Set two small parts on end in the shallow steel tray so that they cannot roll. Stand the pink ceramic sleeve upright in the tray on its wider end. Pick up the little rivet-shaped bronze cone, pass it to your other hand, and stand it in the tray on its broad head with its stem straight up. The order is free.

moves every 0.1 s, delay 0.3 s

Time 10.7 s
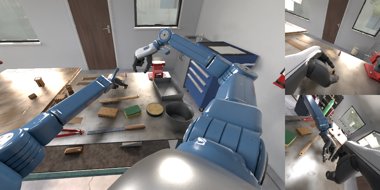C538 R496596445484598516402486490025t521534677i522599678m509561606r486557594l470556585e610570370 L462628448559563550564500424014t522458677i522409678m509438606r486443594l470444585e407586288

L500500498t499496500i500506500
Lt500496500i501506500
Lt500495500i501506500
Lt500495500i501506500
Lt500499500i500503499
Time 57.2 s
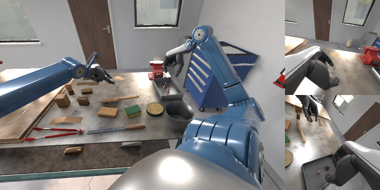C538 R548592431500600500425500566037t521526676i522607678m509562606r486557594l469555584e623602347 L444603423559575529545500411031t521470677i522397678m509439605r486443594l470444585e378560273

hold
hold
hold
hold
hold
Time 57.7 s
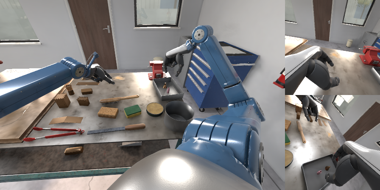C538 R548592431500600500425500566037t521526676i522607678m509562606r486557594l469555584e623602347 L444603423559575529545500411031t521470677i522397678m509439605r486443594l470444585e378560273

done
